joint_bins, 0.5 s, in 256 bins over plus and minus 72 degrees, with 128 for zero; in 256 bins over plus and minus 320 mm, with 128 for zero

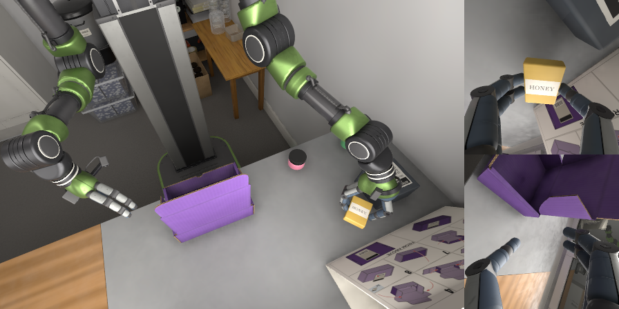R joints 15 -15 117 9 -96 -57, 447 -208 184, 56 53 -64, 47 44 77, 68, tips 0 -43 145, 12 42 147, -12 42 146. L joints 18 25 53 -1 -36 -158, 664 381 70, 13 -19 -97, 82 57 0, 50, tips 0 34 145, 12 -33 147, -12 -33 146. Torso joints 725. Base. Camera 780 5 753, -54 15 -83, 38 92 -8

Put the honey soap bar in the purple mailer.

128 128 128 128 128 128 139 128 128 128 128 128 128 128 128 128 116 88 197 101 94 170 71 128 128 128 128 128 128 128 128 128 128 128 128 128
